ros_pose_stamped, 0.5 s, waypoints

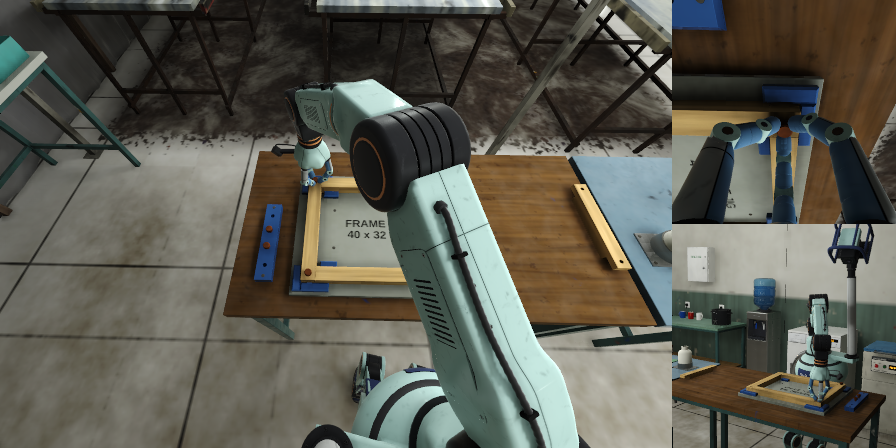R 500 392 58, 0 -1 -100, 95 -30 0, 11, tips 0 -13 145, 12 7 145, -12 6 145. Base. Camera 34 224 669, 47 11 -87, 22 -98 0
pose: {position: {x: 0.4996, y: 0.3923, z: 0.0581}, orientation: {x: 0.806, y: 0.591, z: -0.002, w: 0.003}}
gripper: {position: 0.0110}
thumb: {thumb_x: 0.0000, thumb_y: -0.0129, thumb_z: 0.1447}
index: {index_x: 0.0123, index_y: 0.0067, index_z: 0.1451}
middle: {middle_x: -0.0118, middle_y: 0.0065, middle_z: 0.1452}
base: {forward: 0.0000, left: 0.0000, turn_left: 0.000}

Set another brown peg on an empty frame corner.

pose: {position: {x: 0.4996, y: 0.3923, z: 0.0582}, orientation: {x: 0.806, y: 0.591, z: -0.004, w: 0.003}}
gripper: {position: 0.0070}
thumb: {thumb_x: 0.0000, thumb_y: -0.0136, thumb_z: 0.1448}
index: {index_x: 0.0125, index_y: 0.0071, index_z: 0.1452}
middle: {middle_x: -0.0119, middle_y: 0.0069, middle_z: 0.1453}
base: {forward: -0.0001, left: 0.0001, turn_left: 0.000}
